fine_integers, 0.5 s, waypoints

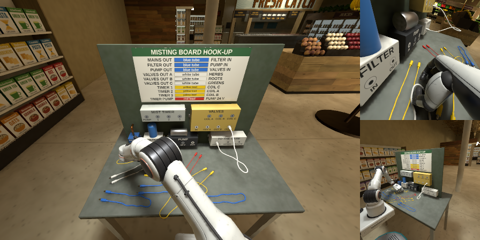R 611 342 786, 37 3 -93, 7 -100 0, 11, tips 25 44 155, 25 90 157, 9 62 105, -14 57 94, -31 56 85. Base. Camera 29 162 1584, 80 3 -59, 4 -100 0
61129,34218,78618,-30707,-1094,-5921,1092,2467,4353,15477,2456,8977,15694,926,6174,10479,-1417,5726,9370,-3061,5574,8453,0,0,0

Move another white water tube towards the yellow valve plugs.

61094,34243,77748,-30732,-966,-5931,1079,2454,4381,15487,2451,8934,15686,920,6191,10508,-1426,5732,9301,-3032,5576,8453,-2,4,-2
